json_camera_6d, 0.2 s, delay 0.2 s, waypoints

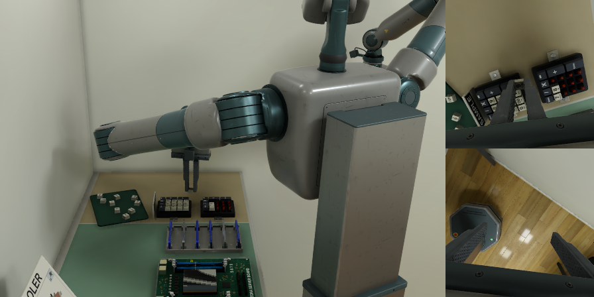R 506 -126 1830, -2 93 38, 89 -16 43, 128. L -110 137 1814, -2 92 38, 99 7 -12, 18. Base. Camera 889, 2 -93 -38
{"right": {"position": [0.506, -0.126, 1.830], "rotation": [-0.460, -0.344, 0.819, 0.887, -0.155, 0.434], "gripper": 0.128}, "left": {"position": [-0.110, 0.137, 1.814], "rotation": [0.138, -0.373, 0.917, 0.990, 0.075, -0.118], "gripper": 0.018}, "base": [0.000, 0.000, 0.000]}

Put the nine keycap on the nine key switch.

{"right": {"position": [0.506, -0.127, 1.830], "rotation": [-0.460, -0.345, 0.818, 0.887, -0.156, 0.434], "gripper": 0.128}, "left": {"position": [-0.039, 0.157, 1.797], "rotation": [-0.042, -0.377, 0.925, 0.999, 0.002, 0.046], "gripper": 0.015}, "base": [0.000, 0.000, -0.001]}
